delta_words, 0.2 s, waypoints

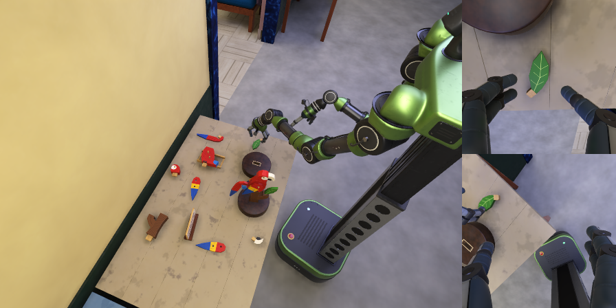R 426 1178 1050, -22 97 11, 88 15 46, 126, tips 0 -75 146, 12 74 147, -12 74 147. L 191 1292 1039, 0 100 0, -88 0 47, 62, tips 0 40 145, 12 -39 147, -12 -39 147. Base. Camera 1366, 2 82 58, 100 -2 0

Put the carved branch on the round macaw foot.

R right 0i500500500m500500500 L down 19 close 10t500495500i500505500m500505500
